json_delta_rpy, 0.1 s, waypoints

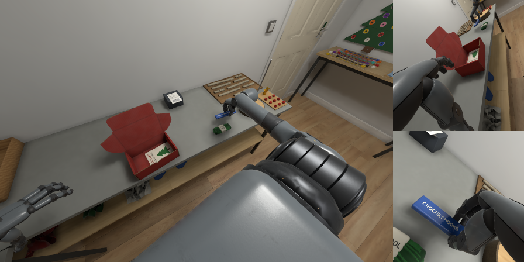R 507 -605 852, 0 0 -100, 98 -18 0, 27, tips 17 24 123, 25 67 124, 6 67 124, -14 66 121. L 427 303 974, 9 -18 -98, -46 87 -20, 96, tips 17 37 107, 32 -130 106, 6 -131 107, -20 -130 104. Base. Head -37 52. Camera 111 -45 1468, 50 -37 -78, -60 -80 0

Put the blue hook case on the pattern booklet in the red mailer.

{"right": {"position": {"x": 0.5, "y": 20.1, "z": 65.0}, "rotation": {"roll": 0.2, "pitch": 0.1, "yaw": 0.0}, "grip": 0.13, "thumb": {"thumb_x": 1.3, "thumb_y": 18.6, "thumb_z": -4.7}, "index": {"index_x": -1.0, "index_y": -8.9, "index_z": -2.6}, "middle": {"middle_x": 0.0, "middle_y": -5.3, "middle_z": -1.7}, "ring": {"ring_x": 0.1, "ring_y": -3.0, "ring_z": -0.5}}, "left": {"position": {"x": 0.1, "y": 0.3, "z": 0.0}, "thumb": {"thumb_x": 0.1, "thumb_y": 0.6, "thumb_z": -0.4}, "index": {"index_x": -0.4, "index_y": -0.2, "index_z": 0.4}, "middle": {"middle_x": 0.0, "middle_y": -0.2, "middle_z": -0.1}, "ring": {"ring_x": 0.4, "ring_y": 0.0, "ring_z": -0.1}}, "base": {"forward": -0.3, "left": 0.0, "turn_left": 0.0}, "head": {"pan": 0.5, "tilt": 0.0}}
